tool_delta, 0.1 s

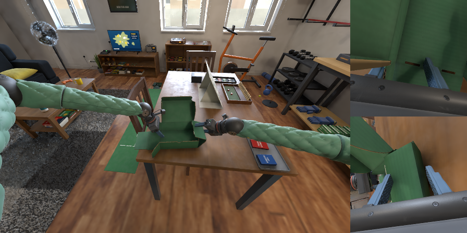R 156 565 549, -62 59 51, 70 71 2, 66. L -86 624 575, 43 90 5, 7 2 -100, 62. Base. Head 0 40. Camera 642, 0 65 76, 100 0 0

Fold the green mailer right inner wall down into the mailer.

R495476511500499499496 L498500504501500500499 B500500500
